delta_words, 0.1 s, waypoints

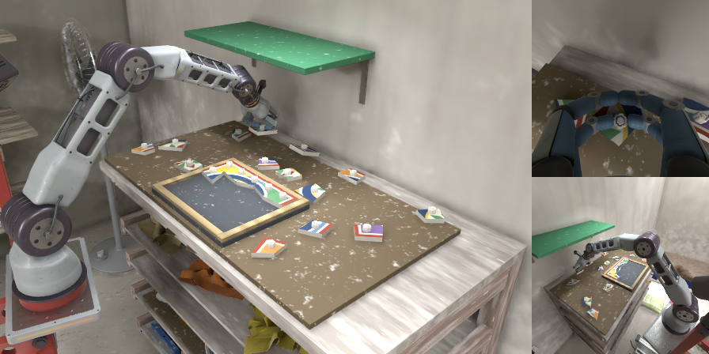R -1 629 1586, 30 75 59, 90 -1 -45, 0, tips 18 -8 130, 18 4 130, -18 16 131, -18 -16 130. Base. Camera 712, 0 47 88, 100 0 0

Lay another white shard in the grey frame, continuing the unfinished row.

R left 40 up 10 near 38 ccw 15t500502499i500497498m500497499r500503499 B500500500
